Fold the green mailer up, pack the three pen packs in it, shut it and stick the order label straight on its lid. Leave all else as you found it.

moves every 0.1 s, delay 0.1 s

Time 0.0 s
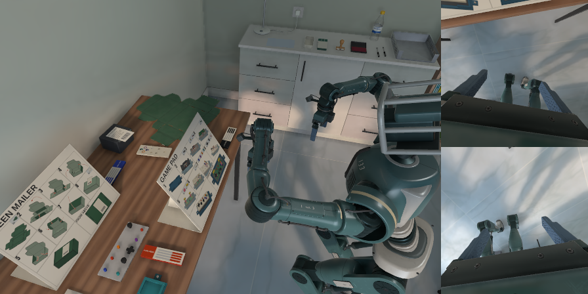C543 R610727521500600500561500579110e675684554 L538723459500600501560499580110e531681385

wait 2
R499501497498501500500
R498502494496503501500
R496503490494505501500
R494503486491507501500
R492503482488510501500
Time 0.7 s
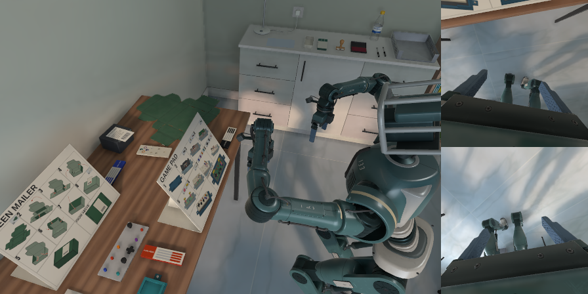C543 R609728517499600494565506576110e675685554 L538723459500600501560499580110e531681385

R491503479486512501500e499502500
R489502475483514500500e498502500
R487500472480517499500e499505501
R485498471478520498500e499507501
R482495471476523497500e500507501
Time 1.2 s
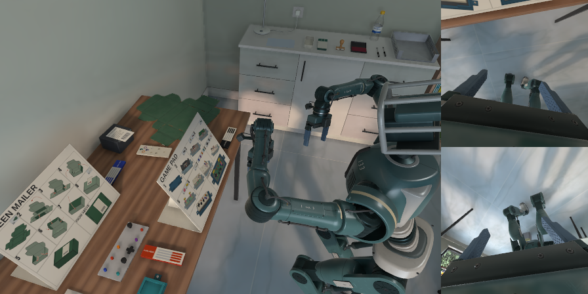C543 R602729505492593465582526551110e674687554 L538723459500600501560499580110e531681385

R478491470473526495500e499509501
R475487472471528492500e498510501
R471482475468530490500e499510501
R468479480465532487500e500511501
R463477488463534484500e500511501
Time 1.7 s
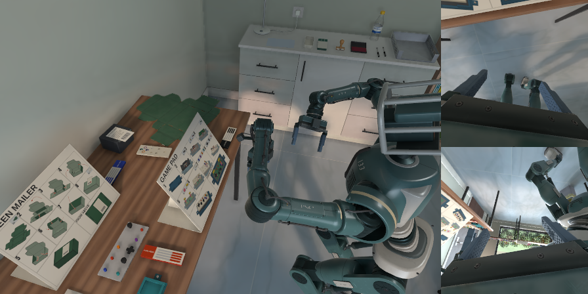C543 R588723490472566430596526487110e673691555 L538723459500600501560499580110e531681385

R459478497461535481500e497511500
R455479508459537478500
R452483520456538476500
R451490532454538475500
R453499544452539473500
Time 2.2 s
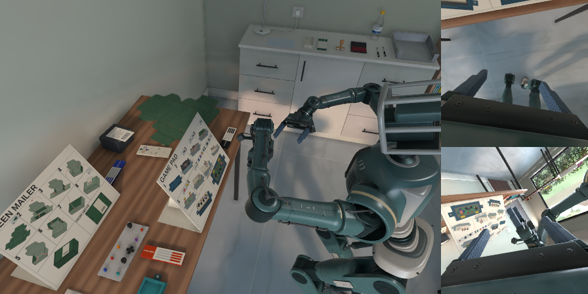C543 R565712495436523427562459433110e672698555 L538723459500600501560499580110e531681385

R457510554451539472500
R462523564449541472500
R473522556449536474500
R487504534450526479500
R496488514452518484500
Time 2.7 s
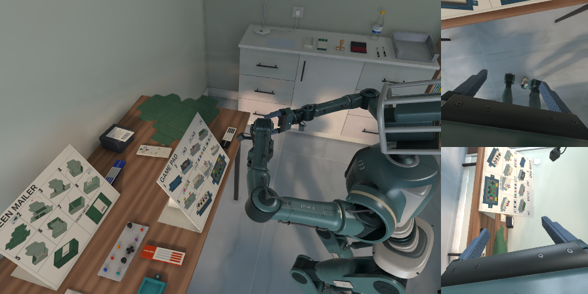C543 R547719524405511471492401489110e672705554 L538723459500600501560499580110e531681385

R499487506452515485500
R501493504452513483500
R504498500454512482500e500494500
R506500503454515481500
R508502518455522481500
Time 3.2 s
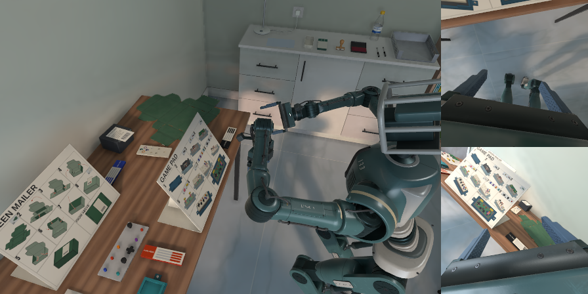C543 R547715526403519486477436574110e672702555 L538723459500600501560499580110e531680385

R510501532457528482500
R515502534458530482500
R521505529459530483500e506504500
R525506523462529484500e506506500
R529507519465528485500e507504500
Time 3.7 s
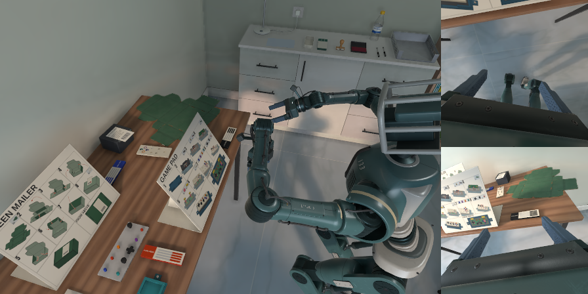C543 R556716541412546510519514597110e675703555 L538723459500600501560499580110e531680385

R532507515467528485500e506501500
R532512510473527484500e502500500
R529519505480524482500
R527521502486520482500
R528520502489519482500
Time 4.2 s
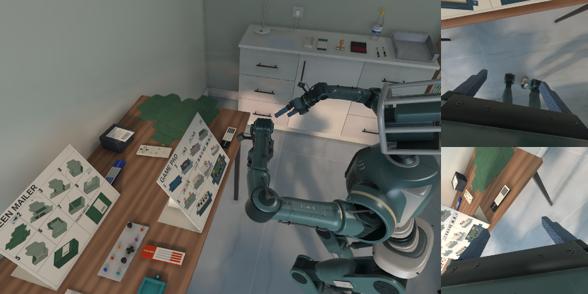C543 R573723546436575518568544559110e677704555 L538723459500600501560499580110e531681385

R528516502491518483500
R527512501493516484500
R526510500495515486500
R524508500496514487500
R521505500497512489500
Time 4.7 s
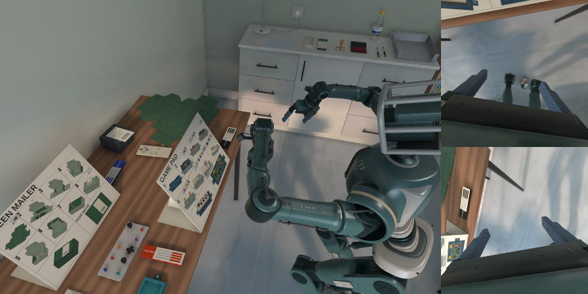C543 R588730546466592520592528528110e675702555 L538723459500600501560499580110e531681385

R518503500498510491500
R516502500499508492500
R512501500499507494500
R509501500499505495500
R506500500500503497500
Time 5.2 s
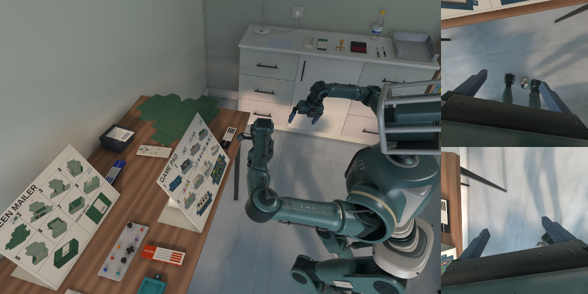C543 R596732545483596521598515511110e674701555 L538723459500600501560499580110e531681385

R503500500
hold
hold
hold
R501502499500505502460 L498507515500496500460
R503504498500511504460 L497515531500492500460
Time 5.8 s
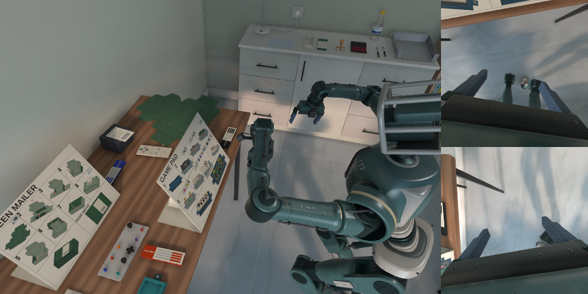C543 R597732545485597521599513509110e674701555 L538723459500600501560499580110e531681385

R504505498501514505460 L496520540499490500460
R504505497501515505465 L495521543500490500460
R505505497501516506500 L495521545500489501460
R505506497501516506500 L495521544500489501460
R505506497501515506500 L496518538500491501460
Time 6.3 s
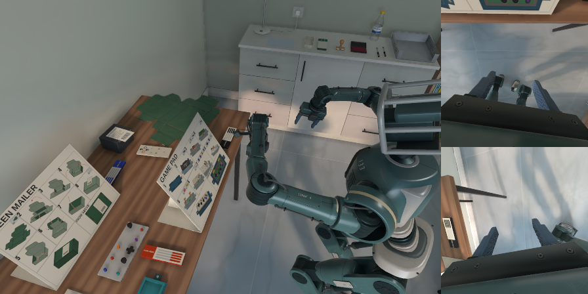C543 R599734544483595527596522485068e676702555 L536733480500600500545500589073e533684405

R504505497501515505500 L497513529501493500460
R504505497501516506500 L498508516501496500460
R504505496501515506500 L499502505501499500460
R504505496501515506500 L500500501500500500463e501496500
R504506497501515505500 L500500500
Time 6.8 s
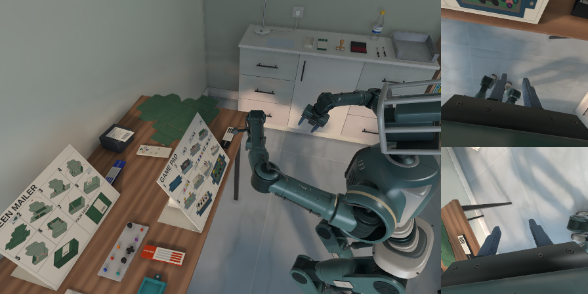C543 R602737542481592535585533459060e677704555 L535739493500600500536500593028e537688418

R504505498501513504500
R503504498501510504500
hold
R501501500500502500500
hold
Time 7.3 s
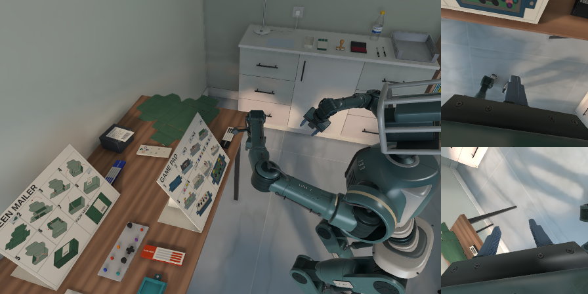C543 R603739541482590541572540444060e677706554 L535739493500600500536500593000e537687418

R500500500500500500500
hold
hold
B500498501
B500497502
R500500500 B501496504
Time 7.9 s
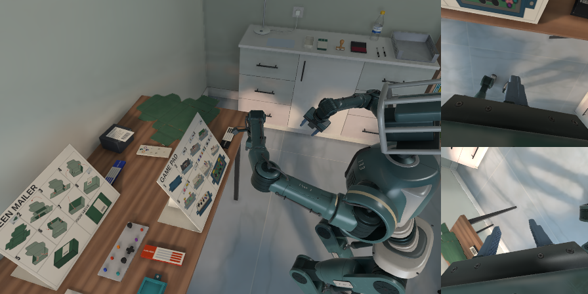C543 R604739541482590541572540443060e677706555 L535739493500600500535500594000e537687418

B501495504
B501493505
B501492506
B501491507
B501490507
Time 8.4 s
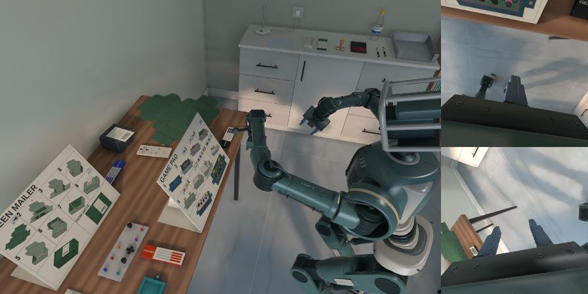C543 R603739543481590540573540445060e676706558 L536739494500600500534500594000e539687419

B502489508
B502488509
B502486511
B502485512
B502484512
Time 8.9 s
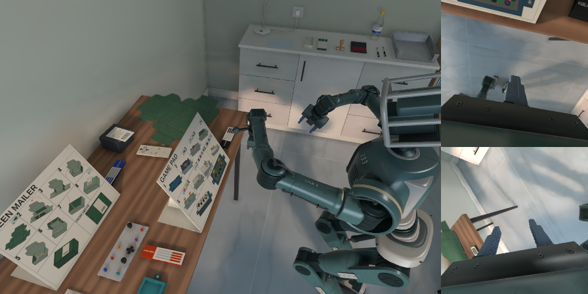C543 R602739547480590540575540447060e674706564 L536739495500600500530500595000e542687421

B502483512
B503482513
B503481515
B503480516
B503479516
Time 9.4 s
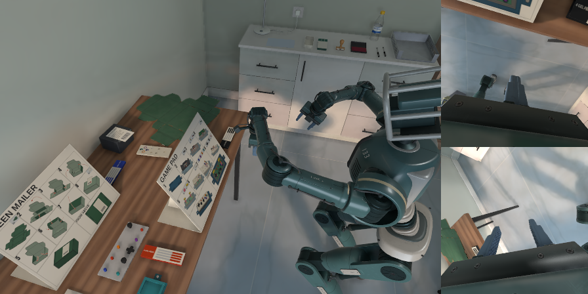C543 R600739553478590539577540451060e672706573 L537739498500600500525500597000e547687424

B503478517
B504477518
B504476518
B504474519
B504473520
